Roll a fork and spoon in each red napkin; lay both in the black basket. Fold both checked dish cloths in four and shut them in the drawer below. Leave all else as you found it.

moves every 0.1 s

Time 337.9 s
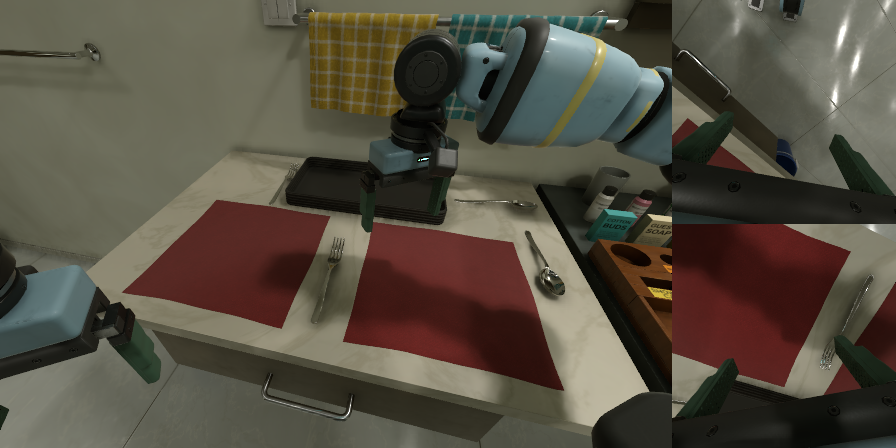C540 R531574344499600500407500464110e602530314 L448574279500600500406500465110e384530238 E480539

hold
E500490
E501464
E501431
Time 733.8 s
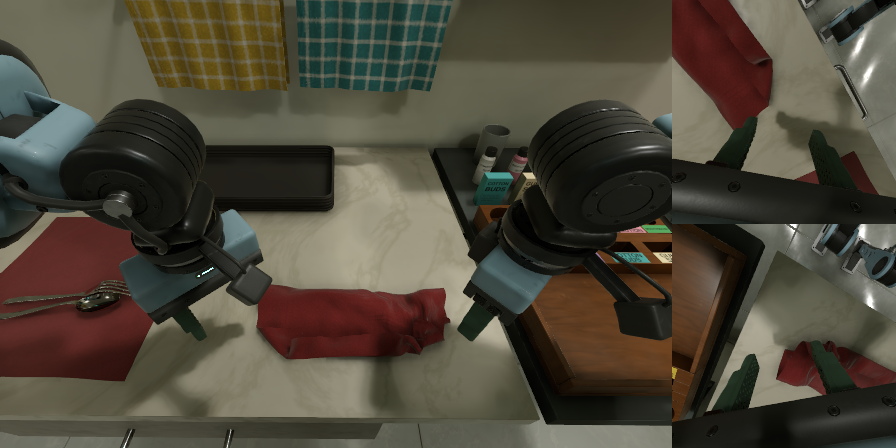C546 R551585296500600501427500432060e626526275 L472586297500600500427500432060e398515280 E500545

hold
R500500500
L500500500
R499500501500498500503 L500500501500499500500
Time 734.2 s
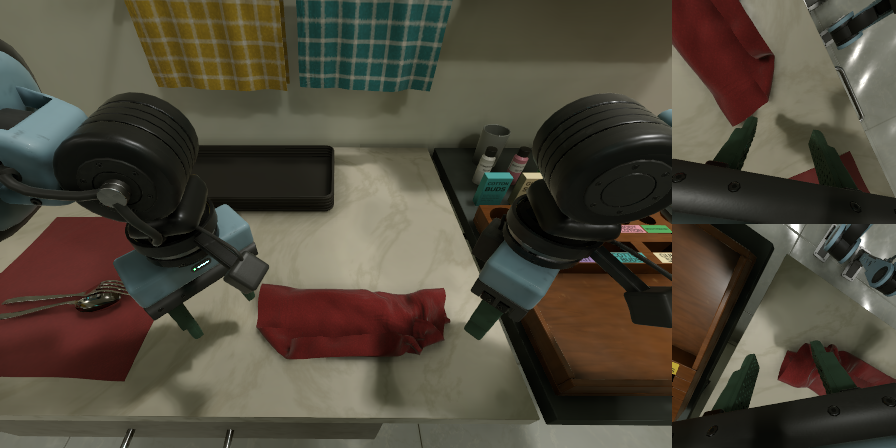C546 R552585297500600500429500430060e626527274 L471586297501600499429500430060e397515279 E500545

R498502505500492500500 L503502505500492500500e506496502
R496505508500486500503 L507505510500486500503
R495506510500484500500 L509506513500483500500
R494506511500483500503 L509506513500483501500
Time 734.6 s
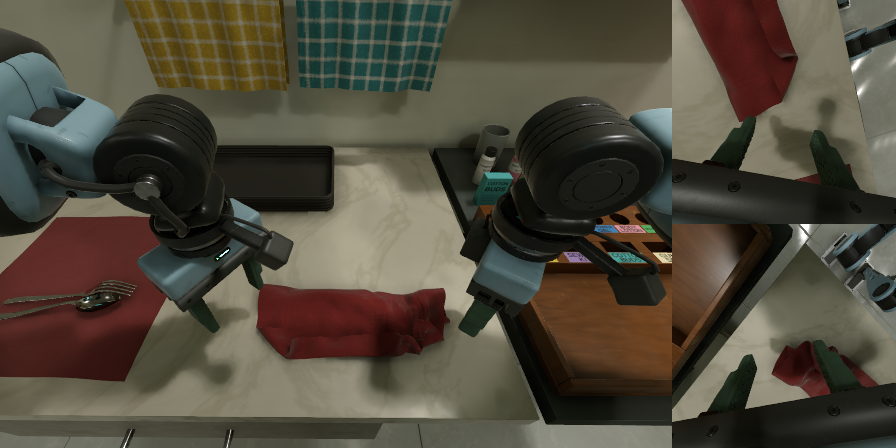C546 R550587300500600500445500417069e625528276 L474588301500600499445500416063e401514281 E500545

R494506510500483500500 L509506513500483500500
R494505510500483500503 L509506513500483500500
R494506510500483500500e492502507 L509506513500483500500
R494506510500483500500e493500506 L509506512500483500500
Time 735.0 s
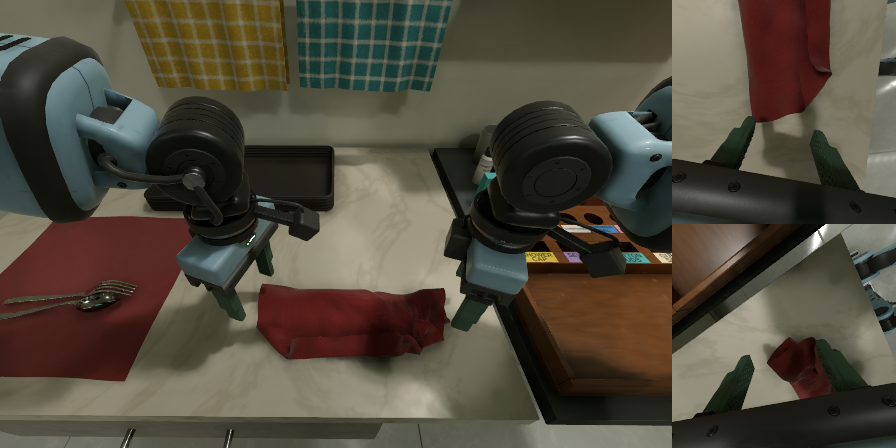C546 R548590305500600499468499405072e621530280 L478590307500600499468499405063e406515285 E500545

R495506508500485500500 L507507509500485500500
R495507505500488500500 L506508506501488500500
R495508504500489500500 L505508505501489500500e508498503
R496508504500489500500 L505508504500489500500
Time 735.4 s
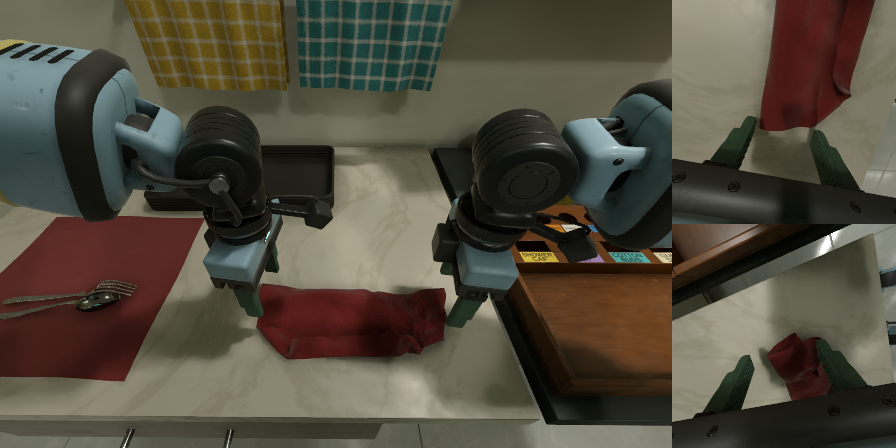C546 R545593307500600499487499401072e619531282 L480594310500600499487499401063e410515287 E500545

R496508505500489500500 L505508504500488500500
R495508505500489500500 L505508504500489500500
L503505503500494500500
R499502500501498500500 L501502501
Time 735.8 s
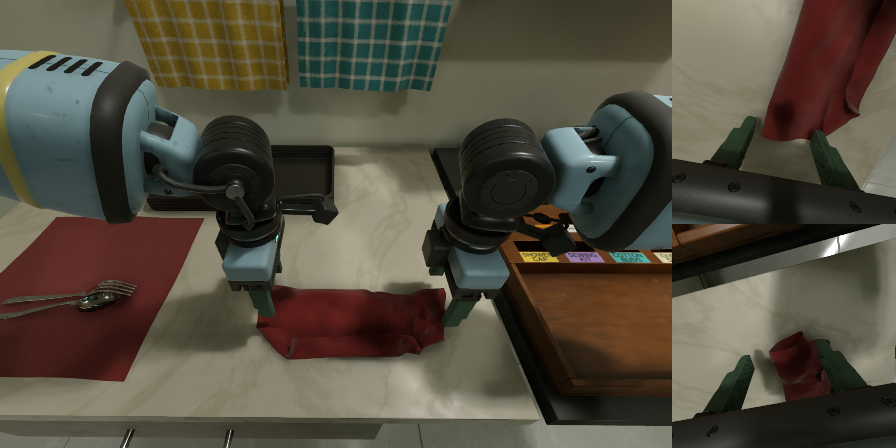C546 R544595308500600499499499400072e617533284 L482596311500600499499499400063e413516288 E500545

R500500500
hold
hold
hold
R499504499500500500497 L500504500
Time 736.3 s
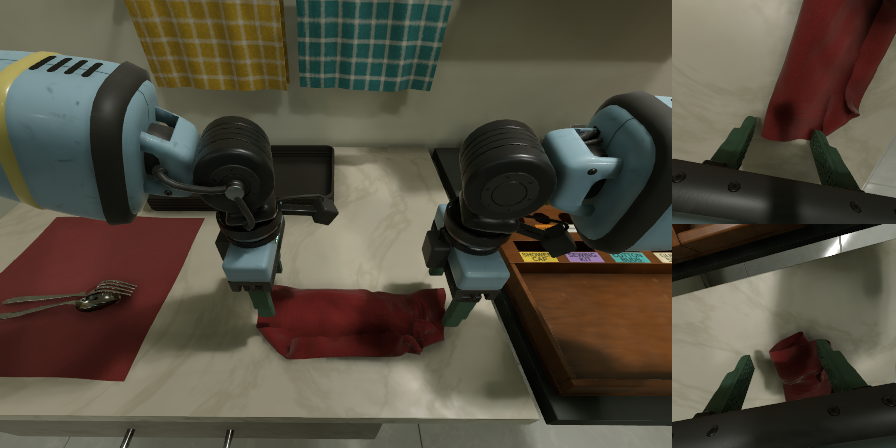C546 R544595309500600500500500400072e617533284 L482596311500600499499499400063e413516288 E500545

R499509498500500500495 L500509500
R499511498 L499511501
R499510499500500500497 L499510501500500500497
R499511499 L499510501
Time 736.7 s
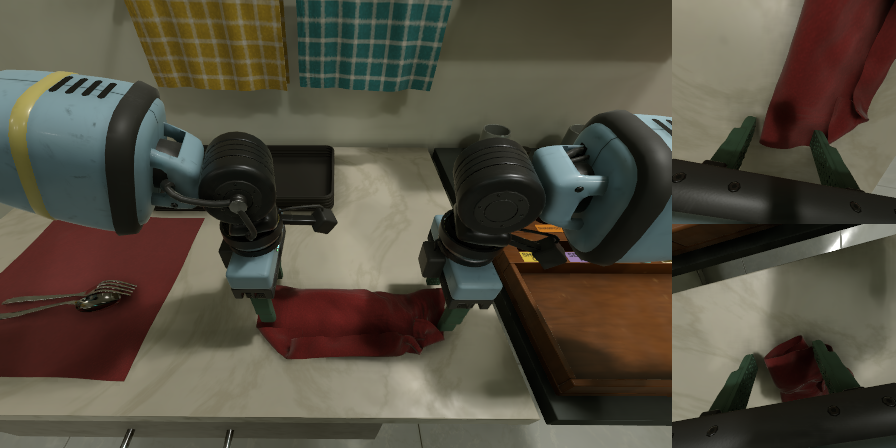C546 R544600308501600500500500400064e617535284 L482601311500600499499499400060e413518289 E500545

R499510498 L500509501
R499506499 L500505501
L500502500
hold
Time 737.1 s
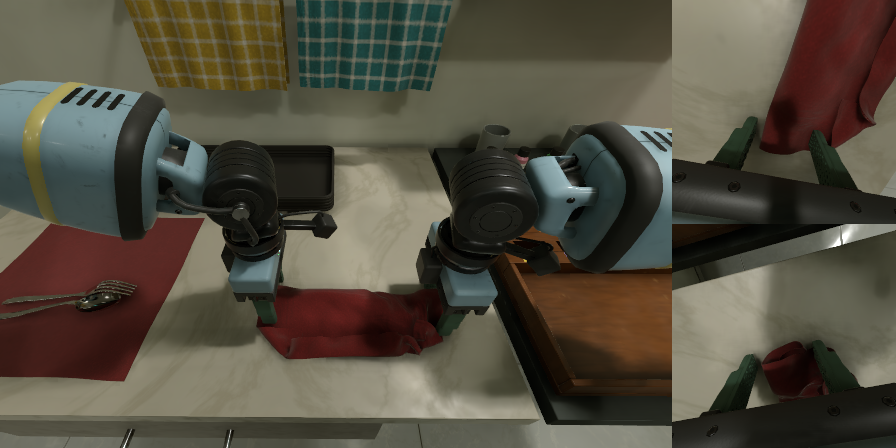C546 R543602308500600500500500400064e616537285 L482603312500600499499499400060e413520290 E500545

R500500500500500500492 L500500500500500500493
L500500500
hold
hold
